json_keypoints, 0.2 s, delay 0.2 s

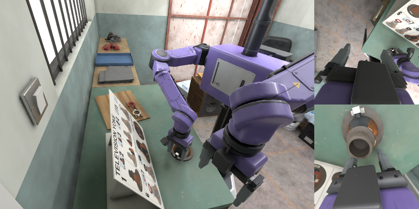R 446 56 40, 0 0 -100, -28 96 0, 64. L 550 300 281, 0 0 -100, 0 -100 0, 94. Base. Camera 813 385 638, -48 -66 -58, -84 54 7
{"right": {"points": [446.2, 56.5, 160.0, 458.2, 16.2, 40.1, 434.6, 96.4, 40.0]}, "left": {"points": [550.5, 300.2, 400.8, 550.5, 243.1, 280.8, 550.5, 357.1, 280.8]}, "base": [0.0, 0.0, 0.000]}

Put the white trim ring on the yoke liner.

{"right": {"points": [447.8, -13.0, 220.9, 444.9, -54.7, 100.9, 451.7, 28.6, 100.9]}, "left": {"points": [550.2, 299.9, 400.9, 550.2, 242.9, 280.9, 550.2, 356.9, 280.9]}, "base": [0.1, 0.0, 0.000]}
